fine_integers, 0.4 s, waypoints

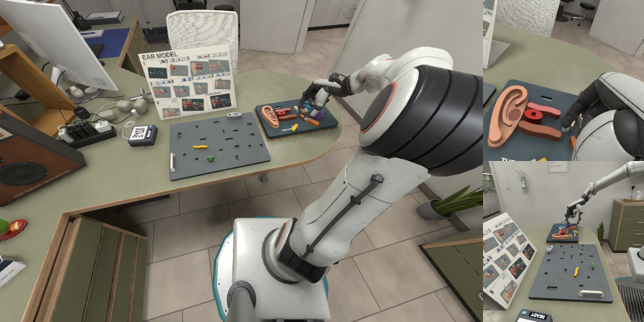R 618 -131 115, -2 35 -94, 100 7 0, 41, tips 21 23 177, 21 109 178, 9 61 105, -14 57 93, -30 55 85. Camera 12 155 602, 56 0 -83, 0 -100 0
61830,-13071,11535,-19475,-20932,-3552,4050,2139,2340,17663,2142,10902,17773,921,6137,10538,-1392,5675,9342,-3014,5539,8455

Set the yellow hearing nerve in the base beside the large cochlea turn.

60095,-12015,11375,-21371,-16213,-7499,4022,2136,2350,17664,2073,10934,17767,919,6211,10480,-1399,5684,9331,-2983,5543,8467
